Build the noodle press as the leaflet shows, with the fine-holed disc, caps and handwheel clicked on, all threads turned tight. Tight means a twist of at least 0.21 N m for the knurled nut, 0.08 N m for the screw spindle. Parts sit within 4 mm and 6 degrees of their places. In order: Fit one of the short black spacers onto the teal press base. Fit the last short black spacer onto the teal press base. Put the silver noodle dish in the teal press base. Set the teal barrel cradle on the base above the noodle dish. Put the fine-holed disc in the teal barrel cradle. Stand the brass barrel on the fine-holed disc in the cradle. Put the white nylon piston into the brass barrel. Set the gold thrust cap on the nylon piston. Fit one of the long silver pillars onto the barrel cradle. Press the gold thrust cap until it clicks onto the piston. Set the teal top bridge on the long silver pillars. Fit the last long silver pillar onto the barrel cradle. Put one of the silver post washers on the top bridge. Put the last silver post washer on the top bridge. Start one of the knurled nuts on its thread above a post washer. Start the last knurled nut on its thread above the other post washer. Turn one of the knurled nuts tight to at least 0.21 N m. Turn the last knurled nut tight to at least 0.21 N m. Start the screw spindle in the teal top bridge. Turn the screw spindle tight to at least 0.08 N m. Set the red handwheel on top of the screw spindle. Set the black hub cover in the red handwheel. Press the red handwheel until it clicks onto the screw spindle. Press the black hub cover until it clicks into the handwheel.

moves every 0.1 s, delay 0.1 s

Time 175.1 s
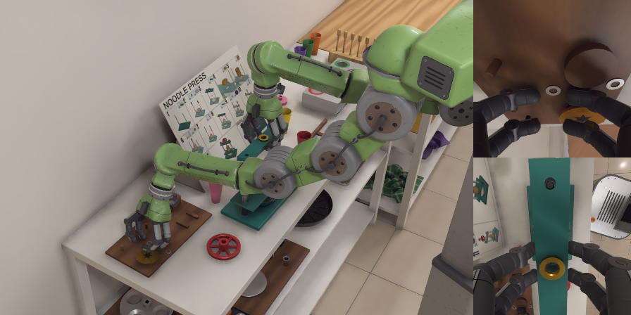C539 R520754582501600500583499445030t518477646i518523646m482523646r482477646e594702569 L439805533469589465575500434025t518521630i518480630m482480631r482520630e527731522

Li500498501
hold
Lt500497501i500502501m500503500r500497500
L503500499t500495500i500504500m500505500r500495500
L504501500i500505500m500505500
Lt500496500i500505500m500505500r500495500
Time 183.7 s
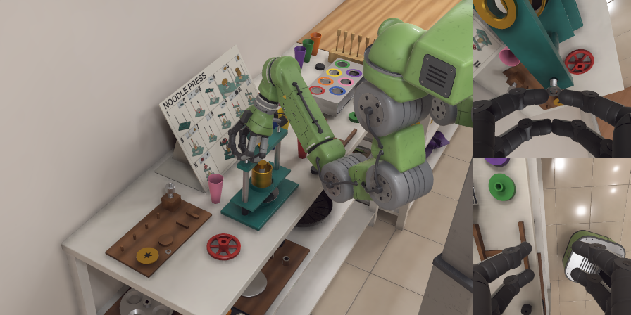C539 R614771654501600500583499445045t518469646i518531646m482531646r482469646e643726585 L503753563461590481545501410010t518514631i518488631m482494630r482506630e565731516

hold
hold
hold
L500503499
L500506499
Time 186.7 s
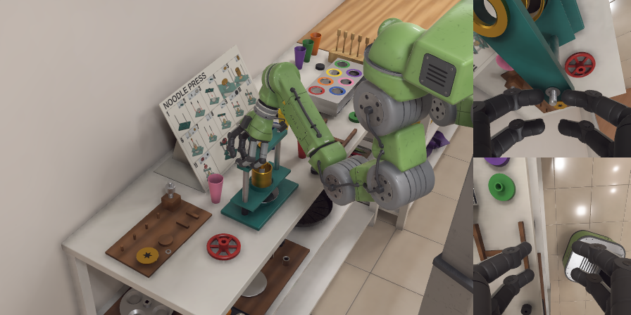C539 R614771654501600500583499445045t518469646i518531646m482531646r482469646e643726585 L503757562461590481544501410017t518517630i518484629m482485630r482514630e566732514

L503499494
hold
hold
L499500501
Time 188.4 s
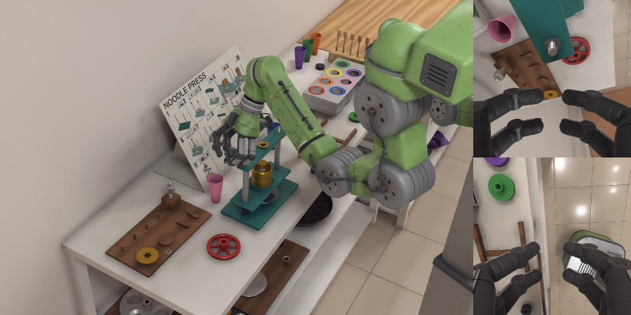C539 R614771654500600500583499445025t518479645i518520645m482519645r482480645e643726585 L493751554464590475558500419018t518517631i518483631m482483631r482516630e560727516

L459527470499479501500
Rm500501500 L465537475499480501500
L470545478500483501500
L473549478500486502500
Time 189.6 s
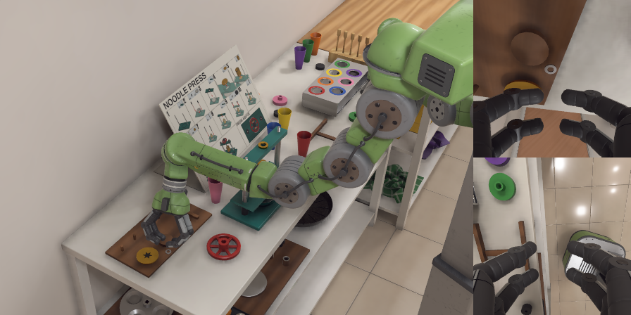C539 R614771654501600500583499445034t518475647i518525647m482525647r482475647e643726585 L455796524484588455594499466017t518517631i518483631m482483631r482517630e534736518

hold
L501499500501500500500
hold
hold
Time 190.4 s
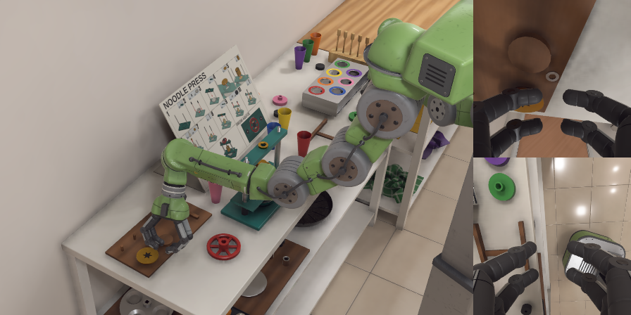C539 R614771654501600500583499445034t518475647i518525647m482525647r482475647e643726585 L455800524484589456594500466022t518519631i518481631m482481631r482519631e534736518

L501509500
L501506499
hold
L501501499
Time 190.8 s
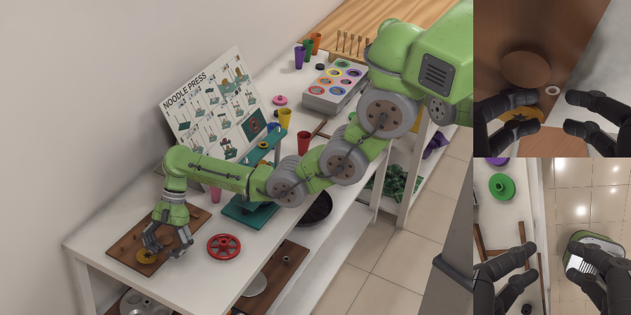C539 R614771654501600500583499445034t518475647i518525647m482525647r482475647e643726585 L455805524484588456594500466025t518520631i518480631m482480631r482520631e533736518

hold
hold
Lt500493500i500505500m500505500r500495500
hold
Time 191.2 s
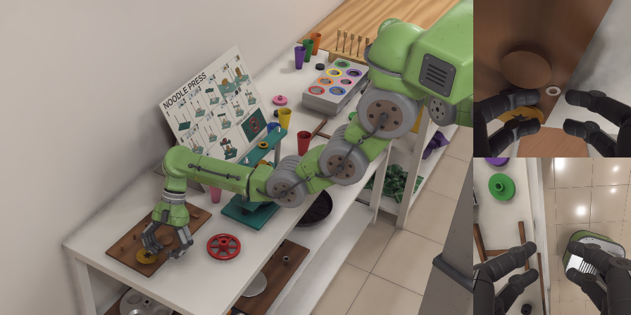C539 R614771654501600500583499445034t518475647i518525647m482525647r482475647e643726585 L454805524484589456594500466024t518520631i518480630m482480631r482520631e533736518

L502501499499500500500m500505500r500495500
Lt500501499i500504501m500505500r500495500
Li500504501m500505500r500495500
Li500504501m500505500r500495500
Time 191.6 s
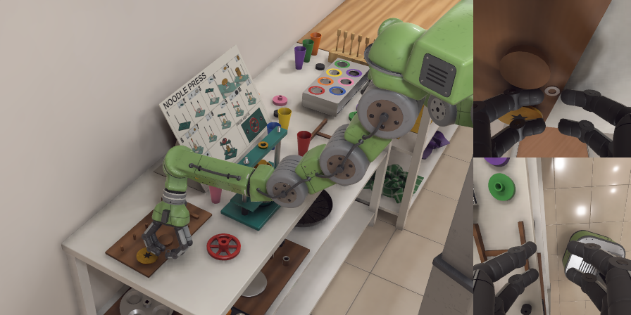C539 R614771654501600500583499445034t518475647i518525647m482525647r482475647e643726585 L455805524484588456594500466017t518517631i518484630m482486631r482514631e533736518

Li500505500m500505500r500495500
Li500505500m500505500r500495500
Li500505500m500505500r500495500
L502500499i500505501m500505500r500495500
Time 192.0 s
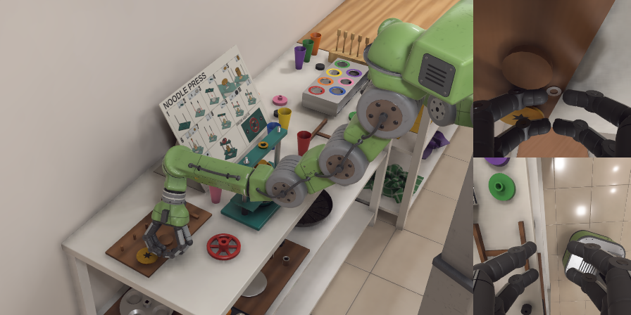C539 R614771654501600500583499445034t518475647i518525647m482525647r482475647e643726585 L454805524484588456594500466014t518518630i518488630m482492631r482508631e533736518

hold
Li500505500
Li500505500
Lt500495499i500503498m500505497r500495497
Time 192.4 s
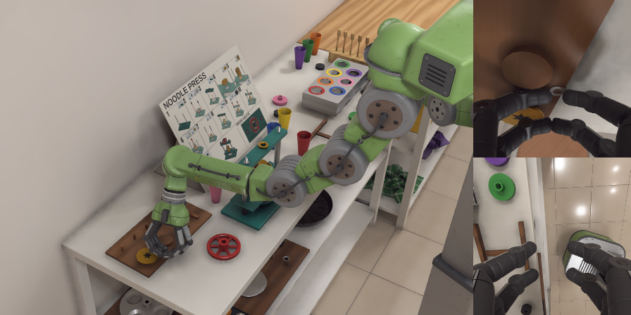C539 R614771654501600500583499445034t518475647i518525647m482525647r482475647e643726585 L454805524484588456594500466010t518518630i518492631m482494632r482507632e533736518

Lt500493498i500504497m500508495r500492495
L502497499
L501493499r500493496
L501487501t500496498m500506497r500494497
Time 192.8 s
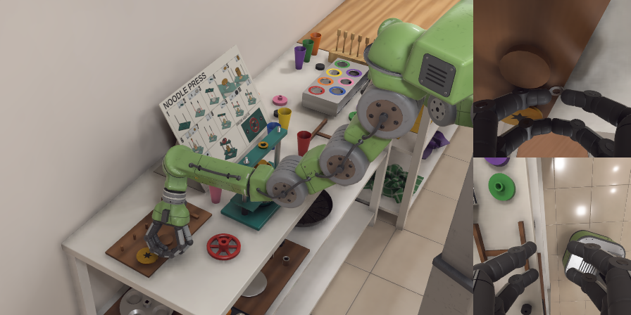C539 R614771654501600500583499445034t518475647i518525647m482525647r482475647e643726585 L455804524484588456594500466009t518516631i518491631m482494631r482506631e533736518

L502482503t500497498i500504498m500505497r500495497
L505477511500502500500
L509472520500504500500
L514467531500506500500
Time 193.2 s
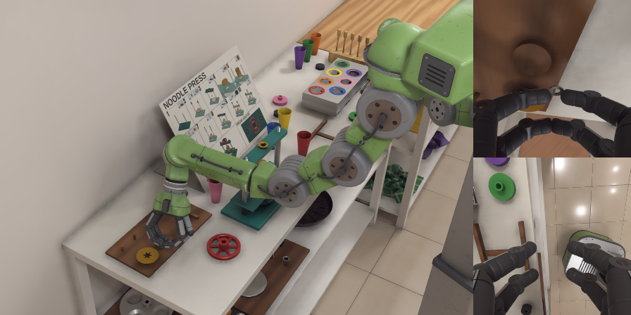C539 R614771654501600500583499445034t518475647i518525647m482525647r482475647e643726585 L456797527483588456593500464009t518516631i518491631m482494631r482506631e535736519

L516463539500508500500
L519462543500509500500i500505497
L520463544500509500500t500496498m500506497r500494497
L521465545500509500500i500506497m500507496
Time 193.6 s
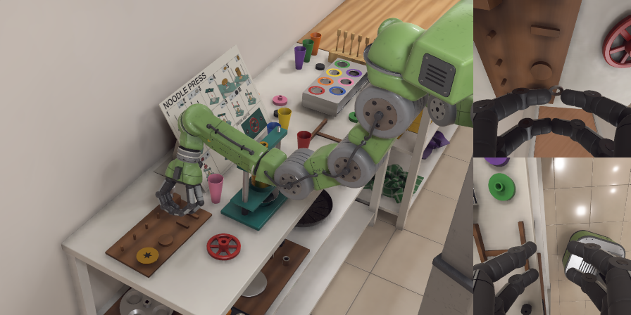C539 R614771654501600500583499445034t518475647i518525647m482525647r482475647e643726585 L463782544477588459588501453009t518516631i518491631m482494631r482506631e539735523

L523467546500509499500r500493496
L525469546500510499500
L527471546499511500500
L531474545499512500500
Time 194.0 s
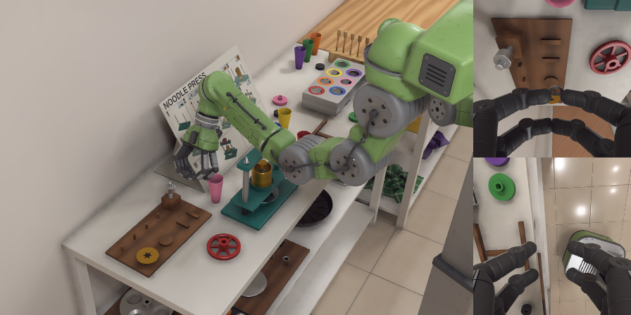C539 R614771654501600500583499445034t518475647i518525647m482525647r482475647e643726585 L472768563472588462581501441009t518516631i518491631m482494631r482506631e542730531

L534475544500512500500t500497498i500505497m500505497r500495497
L538477540500512500500t500496498m500506497r500494497
L543479536500513500500t500497498r500495497
L548481532500513500500t500496498r500494497
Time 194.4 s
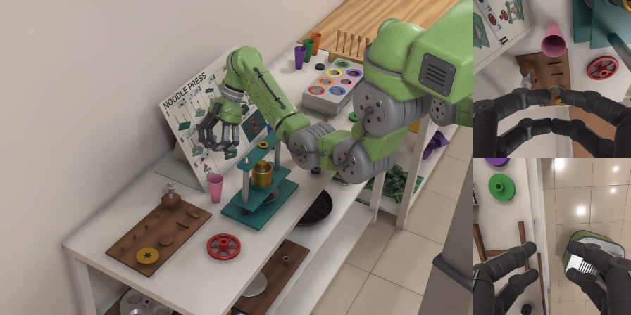C539 R614771654501600500583499445034t518475647i518525647m482525647r482475647e643726585 L487758582465588467569501428009t518516631i518491631m482494631r482506631e548725539

L551483527501513499500i500506497m500507496
L554485522500513499500r500493496
L555487518500512499500
L550490513500510499500
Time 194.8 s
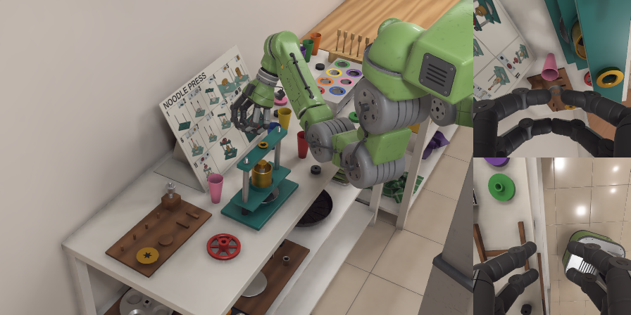C539 R614771654501600500583499445034t518475647i518525647m482525647r482475647e643726585 L508752593459588475554501416009t518516631i518491631m482494631r482506631e558722541

L543493509500508499500
R500499499 L528498505500506500500
L514503502
L504504500m500506496r500494497
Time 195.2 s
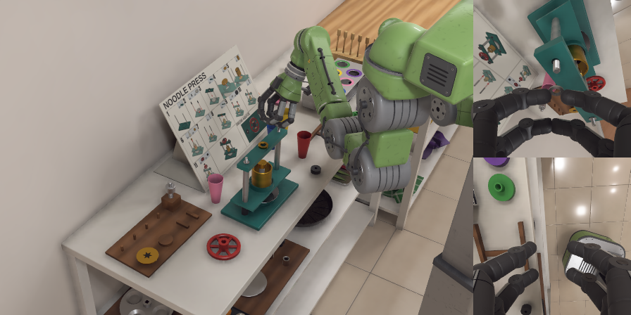C539 R615771654501600500583499445034t518475647i518525647m482525647r482475647e643726585 L524749597457588480544501410009t518516631i518491631m482494631r482506631e567719538

L501502499500500499500t500497498i500504498m500505497r500495497
hold
hold
hold
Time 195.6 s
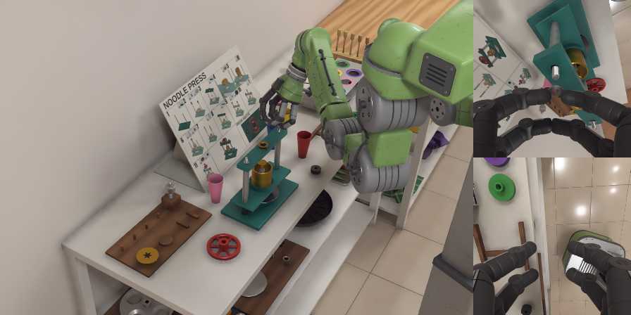C539 R614771654501600500583499445034t518475647i518525647m482525647r482475647e643726585 L524750597457588480544501410009t518516631i518491631m482494631r482506631e567720538

hold
L499499498
hold
hold
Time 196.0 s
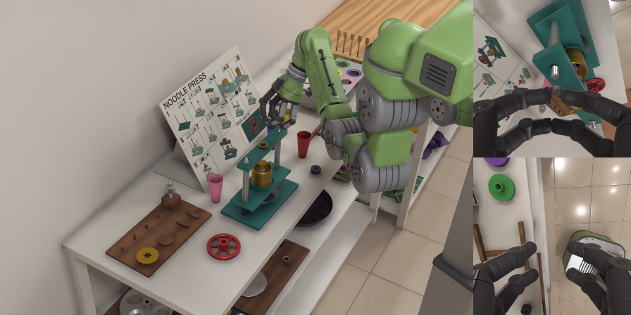C539 R614771654501600500583499445034t518475647i518525647m482525647r482475647e643726585 L524750597457588480544501410009t518516631i518491631m482494631r482506631e567720538

L500500498
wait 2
L504501501503501501500
L508504504505502501500
L507505503504502501500e503508497
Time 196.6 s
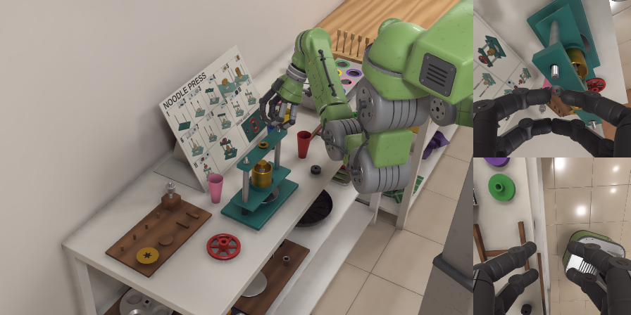C539 R614771654501600500583499445034t518475647i518525647m482525647r482475647e643726585 L524751597457588481543502410009t518516631i518491631m482494631r482506631e567721538

L503504500e502502498
L501504499e500501499
L500505498e500501500
Le500500500
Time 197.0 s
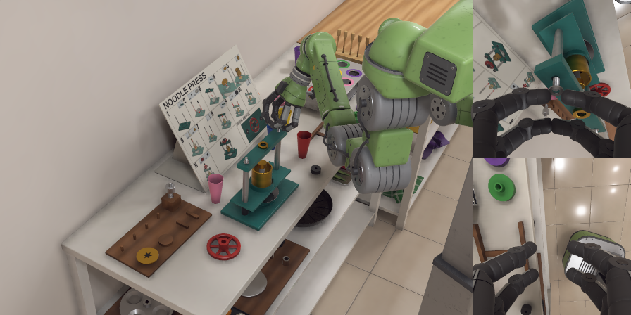C539 R614771654501600500583499445034t518475647i518525647m482525647r482475647e643726585 L526753599456588485542505409009t518516631i518491631m482494631r482506631e568723536

hold
hold
Re499505502 L500503499
L500506499
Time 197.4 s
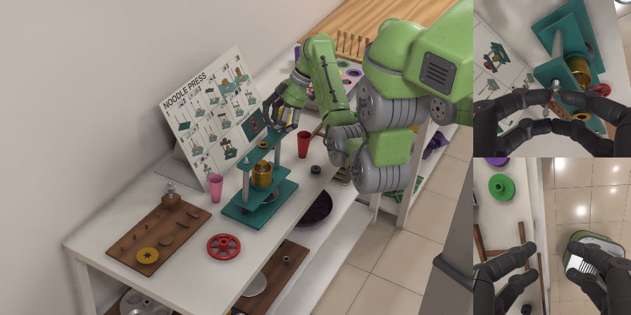C539 R614771654501600500583499445034t518475647i518525647m482525647r482475647e643726585 L526754599456588485542505409009t518516631i518491631m482494631r482506631e568723536

L500507499
Re499500501 L500505499e500500499
L500504498
hold
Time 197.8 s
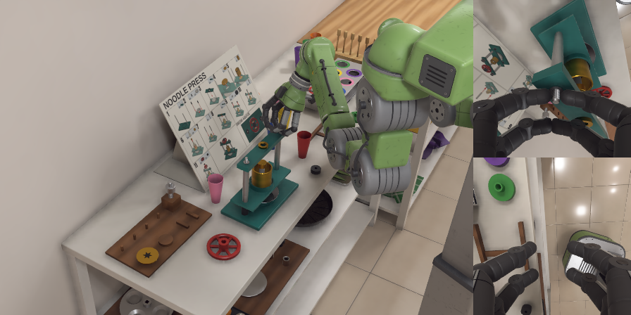C539 R614771654501600500583499445034t518475647i518525647m482525647r482475647e643727585 L526757599456588485542505409009t518516631i518491631m482494631r482506631e568725536

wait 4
Lt500499500i500503499m500503499r500498499
Lt500500501i500501500m500501500r500499500
Lt500501500i500499500m500499500r500501500
Lt500502500i500498500m500498500r500501500
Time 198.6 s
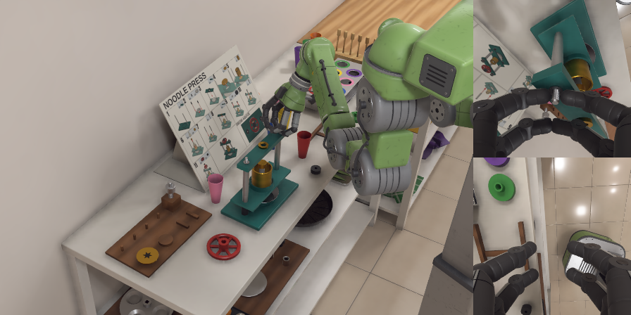C539 R614771654501600500583499445034t518475647i518525647m482525647r482475647e643727585 L526757599456588485542505409009t518516630i518491631m482494632r482507632e568725536

Lt500503500i500497500m500498499r500502499
Lt500504500i500496500m500497499r500503499
Lt500506501i500492500m500491500r500509500
Lt500506501i500492500m500491500r500509500
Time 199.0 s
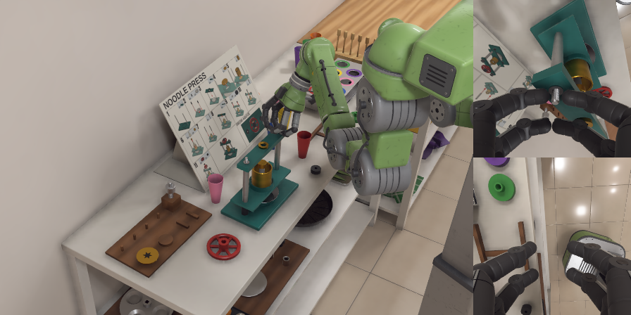C539 R614771654501600500583499445034t518475647i518525647m482525647r482475647e643727585 L526757599456588485542505409013t518518630i518488631m482492631r482509631e568725536

Li500496500r500506500
Lm500497499
Lt501502501
hold
hold
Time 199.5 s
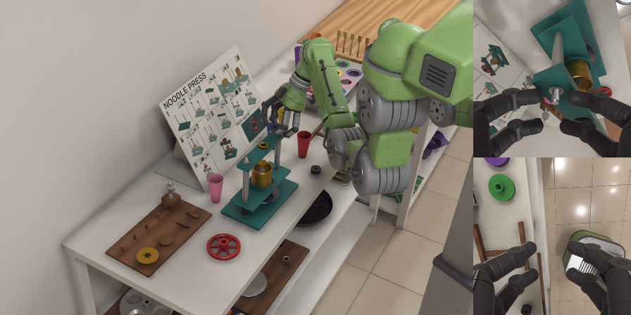C539 R614771654501600500583499445034t518475647i518525647m482525647r482475647e643727585 L526757599456588485542505409024t518522630i518482631m482483631r482517631e568725536

Lt500500501
hold
L501498499t500499502i500501500
L500494499
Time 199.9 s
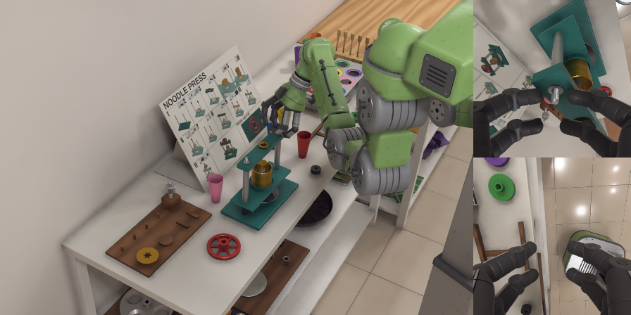C539 R614771654501600500583499445034t518475647i518525647m482525647r482475647e643727585 L526757599456589485542505409024t519522630i518482631m482483630r482517631e568725536

L500493499
Lt500498500
Lt500497499
Lt500496499
